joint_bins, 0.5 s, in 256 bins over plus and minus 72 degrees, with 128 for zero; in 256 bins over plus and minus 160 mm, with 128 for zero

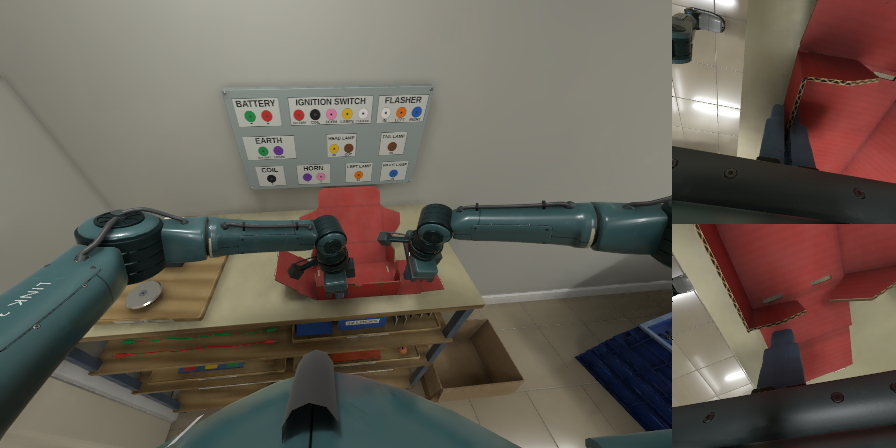R joints 86 49 -109 106 72 -65 -22, 459 -221 58, 16 -1 -99, 98 -9 16, 0. L joints 77 10 -101 84 79 -69 -13, 437 -38 34, 1 -11 -99, 100 0 1, 3. Torso joints 478. Base. Camera 112 -6 553, 75 -6 -66, -7 -100 0

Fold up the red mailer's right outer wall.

115 157 120 163 58 138 156 0 128 128 128 128 128 128 128 0 128 128 128 128
